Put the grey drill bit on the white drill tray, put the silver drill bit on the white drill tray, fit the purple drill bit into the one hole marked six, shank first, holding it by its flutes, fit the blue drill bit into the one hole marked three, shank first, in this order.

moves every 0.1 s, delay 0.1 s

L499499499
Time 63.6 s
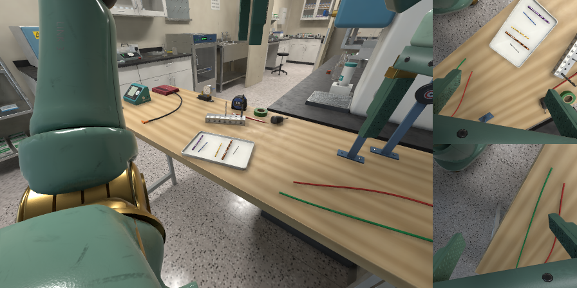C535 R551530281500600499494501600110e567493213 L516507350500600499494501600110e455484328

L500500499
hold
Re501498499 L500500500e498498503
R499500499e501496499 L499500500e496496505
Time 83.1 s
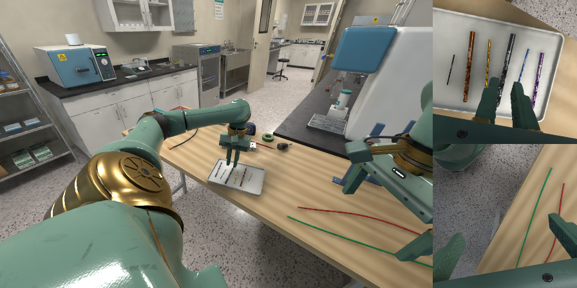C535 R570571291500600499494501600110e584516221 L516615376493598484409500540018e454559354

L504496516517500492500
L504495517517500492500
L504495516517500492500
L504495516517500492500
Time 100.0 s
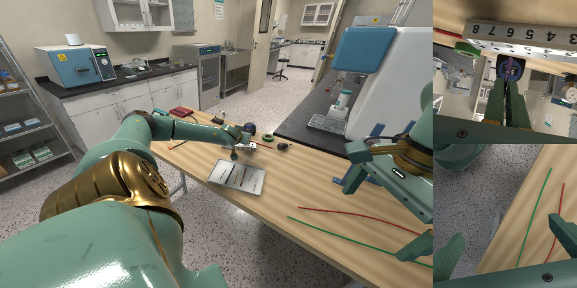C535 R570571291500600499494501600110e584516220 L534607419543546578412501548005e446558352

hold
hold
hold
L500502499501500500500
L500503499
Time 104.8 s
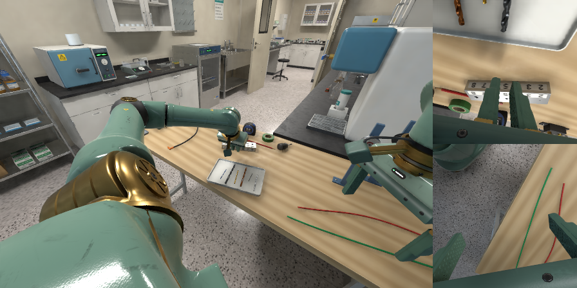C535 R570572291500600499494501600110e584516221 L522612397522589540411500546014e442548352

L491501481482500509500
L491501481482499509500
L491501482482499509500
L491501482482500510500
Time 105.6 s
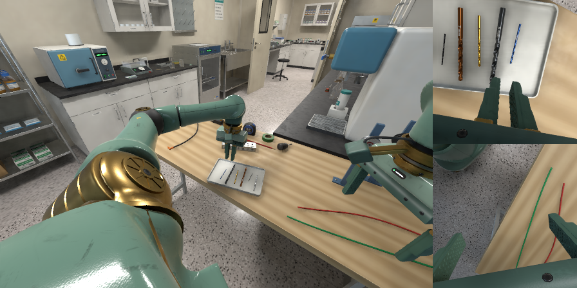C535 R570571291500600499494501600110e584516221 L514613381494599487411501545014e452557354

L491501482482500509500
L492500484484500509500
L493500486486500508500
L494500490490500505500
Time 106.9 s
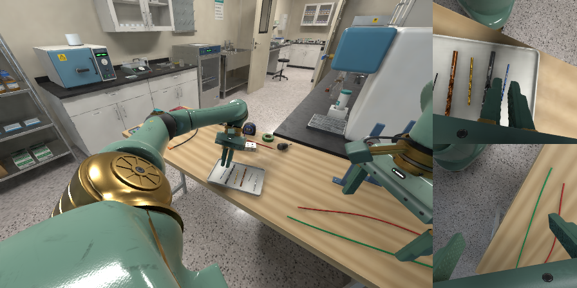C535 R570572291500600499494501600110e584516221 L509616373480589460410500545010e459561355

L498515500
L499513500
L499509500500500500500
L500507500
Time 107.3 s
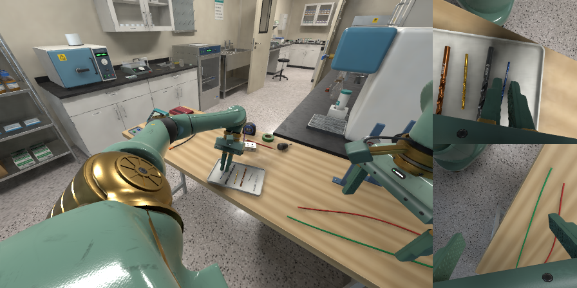C535 R570572291500600499494501600110e584516221 L509622373480589460410500544010e460563355

L499504500
L500502499
hold
L500501499
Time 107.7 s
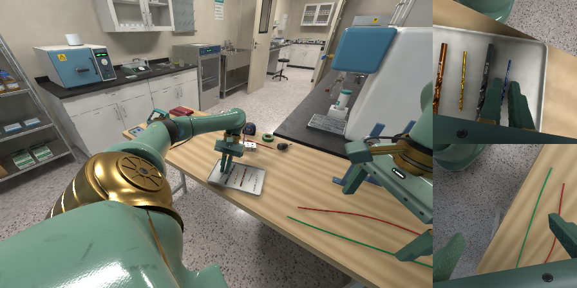C535 R570571291500600499494501600110e584516221 L509624373480589459410500544010e460564354

hold
hold
L500500499
L500500499500500500497
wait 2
L500499500500500500497
hold
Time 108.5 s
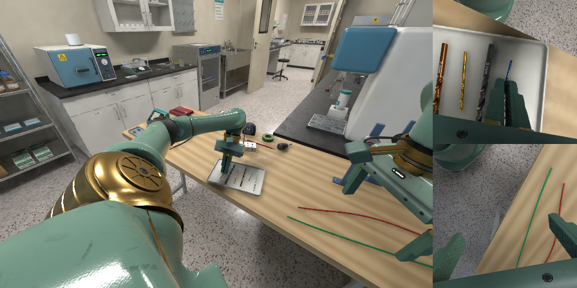C535 R570572291500600499494501600110e584516221 L509624373480589460410500544004e460564354

hold
L499500499
hold
L500499499500500500507
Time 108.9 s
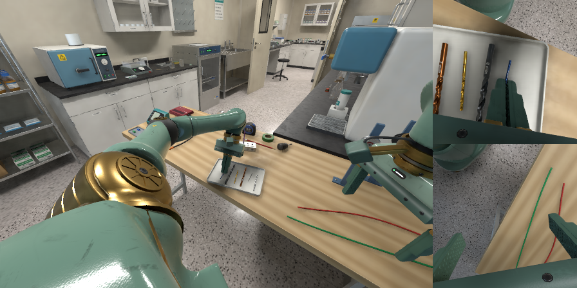C535 R570571291500600499494501600110e584516221 L508624373480589459410500544002e460564354

L500499500
hold
hold
hold
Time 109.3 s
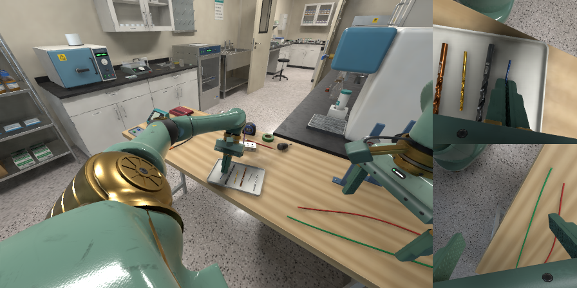C535 R570571291500600499494501600110e584516221 L509624373480589459410500544002e460564354

L500496499
L500492500
L499487502501500499500
L500484504503500498500
L502485509508500496500
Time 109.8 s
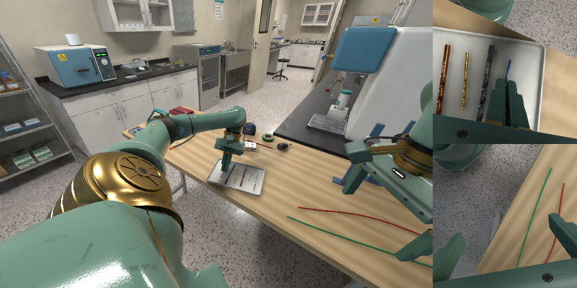C535 R570572291500600499494501600110e584516221 L508620374481590461410500544002e459561355

L503489515513500494500
L503492519516500492500
L504493520517501491500
L504493521517501490500
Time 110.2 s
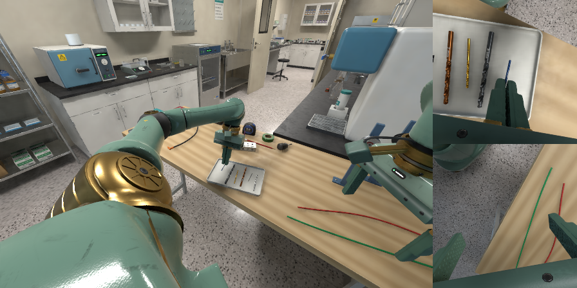C535 R570572291500600499494501600110e584516221 L510616379488596476410500544002e454558355

L504493521518500490500
L504493521518500491500
L504493521517501491500
L504493521517501491500
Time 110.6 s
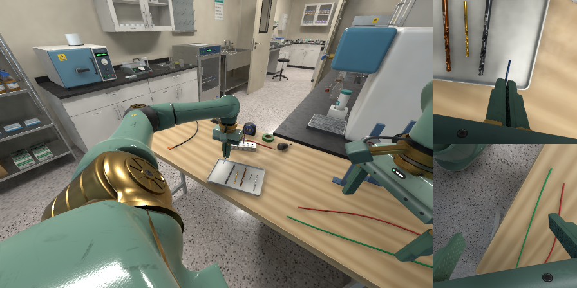C535 R570572291500600499494501600110e584516221 L512613390503600504411500545002e445552353

L504494521518500490500
L504495521518500490500
L504495521518500491500
L504496521517500491500
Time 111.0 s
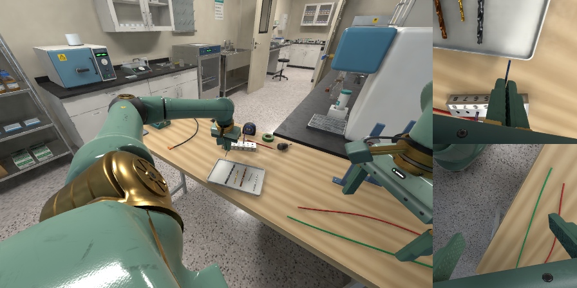C535 R570571291500600499494501600110e584516221 L514611399516594529411501546002e440544352

L503497521517500490500
L502497521518500490500
L502497521518500491500
L503497521518500491500
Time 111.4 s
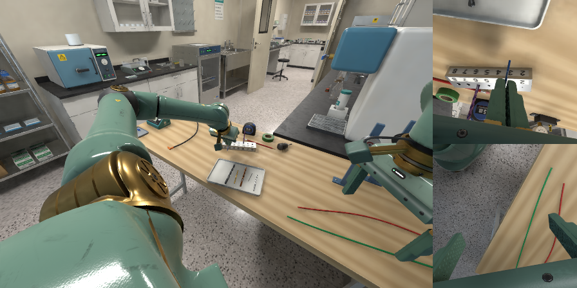C535 R570572291500600499494501600110e584516221 L515610407527583549411501547002e438540351

L503498521518500491500
L502498520518500491500
L502498519517500491500
L502498517515500491500
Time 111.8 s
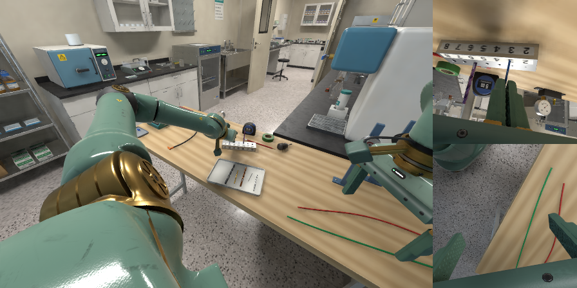C535 R570572291500600499494501600110e584516221 L517609415537564568412500548002e437541350

L502499514513500493500
L501500509509500495500
L500501504
L499502501
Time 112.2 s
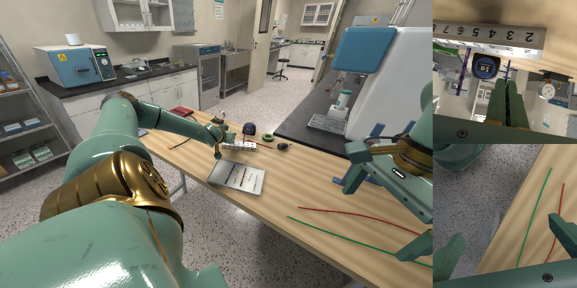C535 R570572291500600499494501600110e584516220 L518608421543546578412501548002e438545351

hold
hold
hold
L499502499501500500500
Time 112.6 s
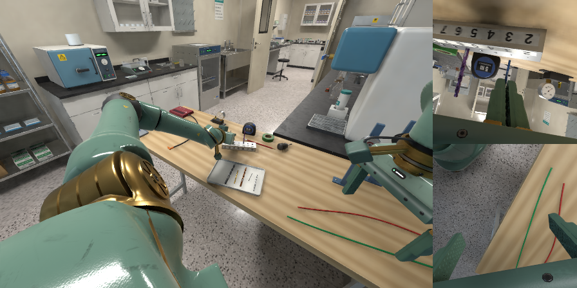C535 R570572291500600499494501600110e584516221 L518609421543546578412501548002e438545351

L499504499
L499504499501500501500
L500503499
L500503499
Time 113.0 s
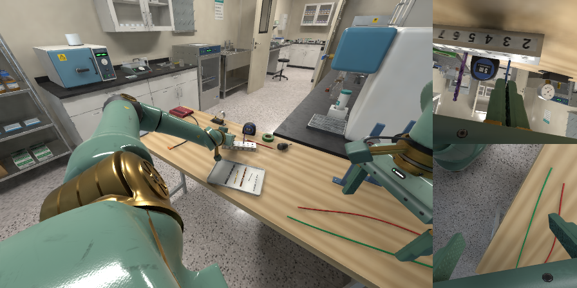C535 R570572291500600499494501600110e584516221 L518611421543545578412499548002e439546351

L500502500
L500503500
L500502500
hold
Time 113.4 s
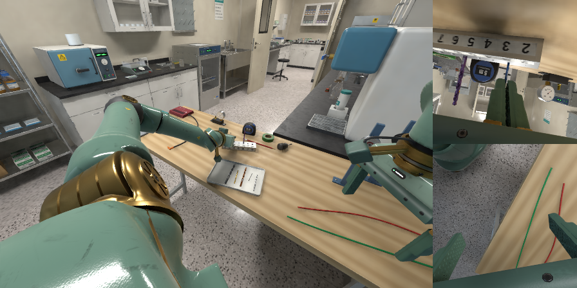C535 R570572291500600499494501600110e584516221 L518612421543545578412499548002e439547351

hold
L500500499
L500501500
L499503500
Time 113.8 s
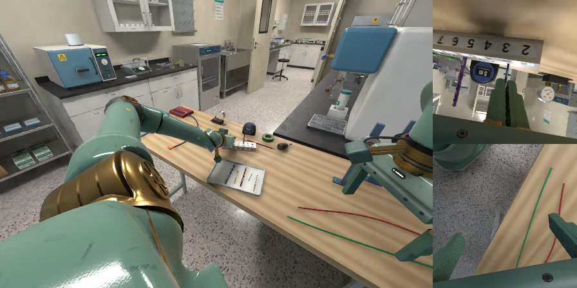C535 R570572291500600499494501600110e584516221 L518612421543545578412499548002e439547351

L499505500
L500506499
L500506499
L500505500
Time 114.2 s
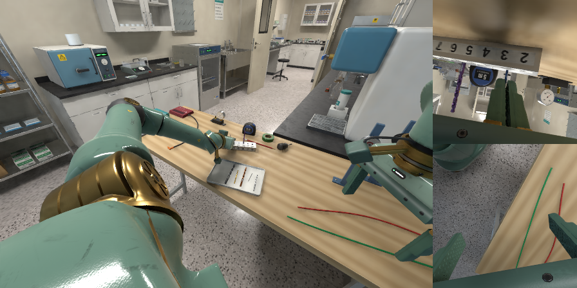C535 R570572291500600499494501600110e584516221 L518615421543545578412499548002e440549351

L500504500
L499503500
hold
hold
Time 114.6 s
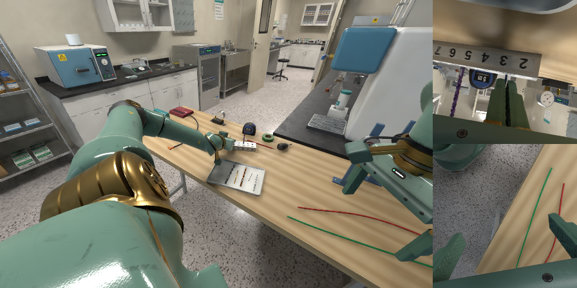C535 R570571291500600499494501600110e584516221 L518616421543545578412499548002e440550352

L499502500499500500513
hold
hold
L500499499
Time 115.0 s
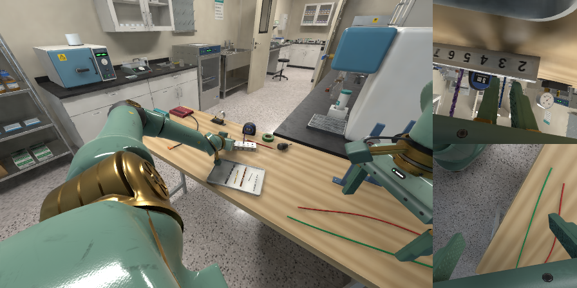C535 R570572291500600499494501600110e584516220 L518617421543545578413500548015e440550351

hold
hold
hold
L498498498
L497496494
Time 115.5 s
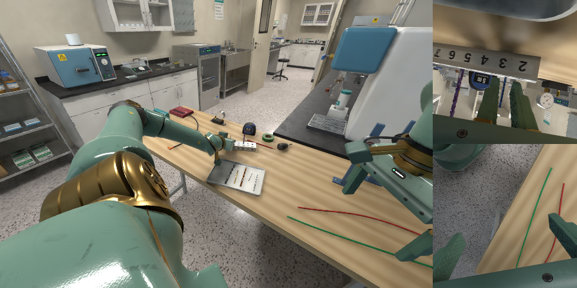C535 R570572291500600499494501600110e584516220 L518617421543545578412500548015e440550351

L494493489
L492490485
L491483483
L490476482
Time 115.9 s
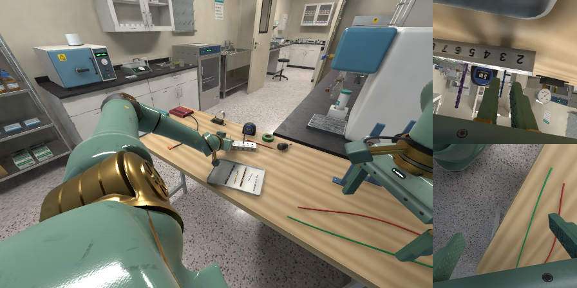C535 R570572291500600499494501600110e584516221 L514612415543545578412500548015e437542350

L490470482
L491468484
L494473488
L497482492
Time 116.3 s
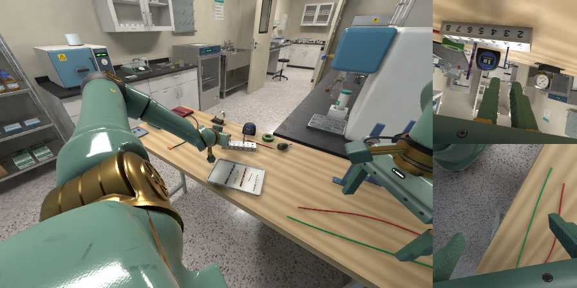C535 R570571291500600499494501600110e584516221 L511600409543546578412500548015e433529347

L499491497
hold
hold
hold
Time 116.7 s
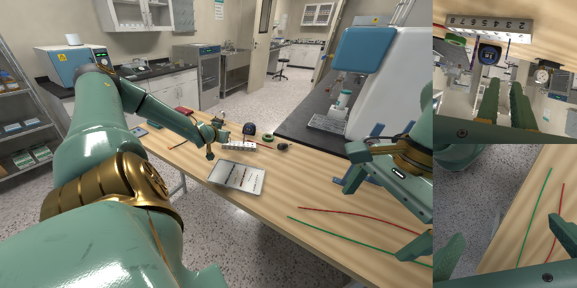C535 R570572291500600499494501600110e584516221 L510598408543546578412500548015e433527346

hold
hold
hold
hold
